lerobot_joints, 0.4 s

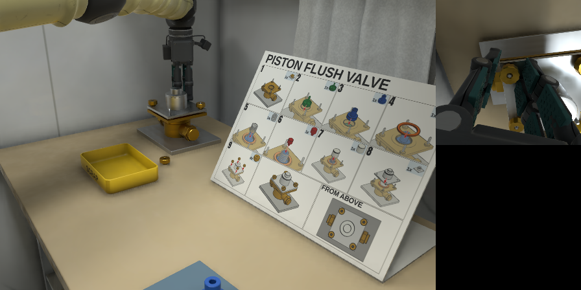R joints 95 -15 68 37 -68 -80 71, 902 281 109, 0 1 -100, -39 -92 -1, 30. Torso joints 611. Camera 332 -757 437, 51 77 -38, 83 -55 0
{"j1.pos": 95.2, "j2.pos": -14.7, "j3.pos": 67.6, "j4.pos": 37.0, "j5.pos": -67.5, "j6.pos": -79.7, "j7.pos": 71.5, "grip.pos": 27, "t1.pos": 610.8}

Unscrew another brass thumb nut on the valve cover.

{"j1.pos": 96.3, "j2.pos": -15.0, "j3.pos": 65.1, "j4.pos": 37.2, "j5.pos": -64.5, "j6.pos": -78.9, "j7.pos": 116.9, "grip.pos": 27, "t1.pos": 607.7}
